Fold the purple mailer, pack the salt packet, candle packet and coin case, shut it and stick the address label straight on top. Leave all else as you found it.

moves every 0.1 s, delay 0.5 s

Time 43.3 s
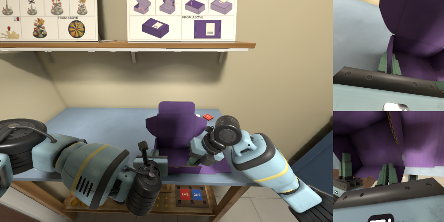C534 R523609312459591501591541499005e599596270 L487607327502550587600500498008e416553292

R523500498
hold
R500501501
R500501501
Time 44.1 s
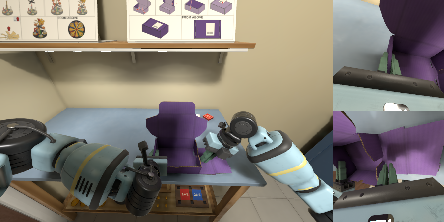C534 R538609318459591500591541499005e608593267 L487607327502550587600500498008e416553292

hold
hold
R500500501
hold
R510497502500500501505
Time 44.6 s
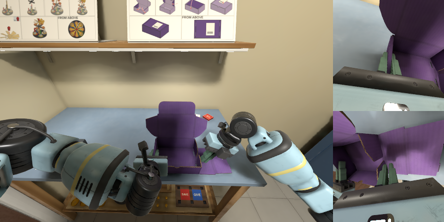C534 R538609318459591500591541499005e608593267 L487607327502550587600500498008e416553292

R527490505500500505505
R542489506500500507491
R547493504500500508500
R547498502500500508500 L499506500500499498500
R547500501500500507500 L498505500499499494500
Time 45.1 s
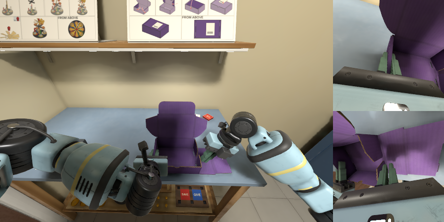C534 R540608319459591500591541499009e609593266 L487607327502550587600500498008e416553292

R542510500500500507500 L497505500499500491500
R531525500500500508500 L496504500499500489500
R514527500500500507500 L497504500499500492500
R494515501 L498504500500500496500
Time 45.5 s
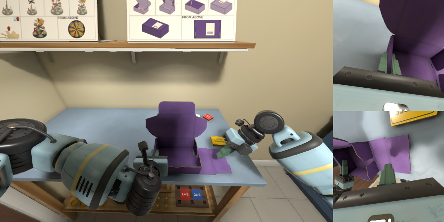C534 R559605321448586500586552499000e620590258 L487607327502550587600499499008e415553292

R481503501
R477500500
R483500500
R492500501 L500504500
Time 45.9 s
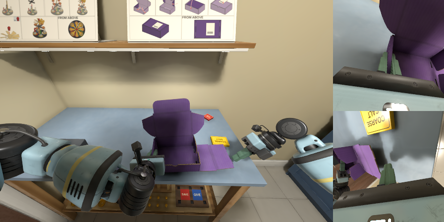C534 R572612321439579500579561499000e625591249 L486606327508550586599486499008e409555290

hold
hold
hold
R497496500 L501505500500500504500
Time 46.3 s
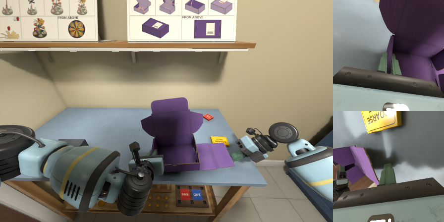C534 R565613321438579500579562499000e622594250 L486607327509550586599485499008e409556289

R494491500 L503505500500500508500e515496505
R493489501 L504506500500500510500
R491487502501501500500 L504506500500500510500
R487478509508505496500
R484468517515510492518
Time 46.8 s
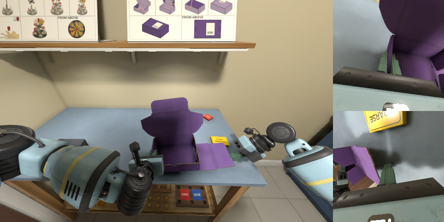C534 R564613321438579500579562499000e622594251 L486607327508550586599486499008e410555290

R483466519519513489500
R483470517521513487535
R480476511522512484500
R476480506523510482540
